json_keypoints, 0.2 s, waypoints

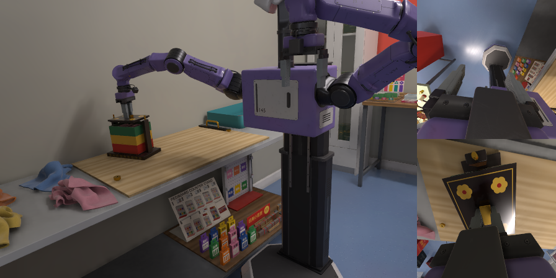R 357 -746 225, -1 0 -100, -94 -33 0, 21. L 350 239 410, 0 0 -100, 0 -100 0, 94. Base. Camera 1107 660 510, -65 -70 -28, -72 69 -8
{"right": {"points": [357.4, -746.6, 345.2, 376.2, -739.3, 225.1, 337.1, -753.0, 225.3]}, "left": {"points": [349.9, 239.1, 529.5, 350.0, 182.1, 409.5, 350.0, 296.1, 409.6]}, "base": [0.0, 0.0, 0.000]}

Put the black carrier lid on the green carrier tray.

{"right": {"points": [356.2, -744.9, 320.7, 371.0, -740.1, 200.7, 341.3, -750.5, 200.8]}, "left": {"points": [350.1, 239.9, 529.3, 350.1, 182.9, 409.3, 350.1, 296.9, 409.3]}}
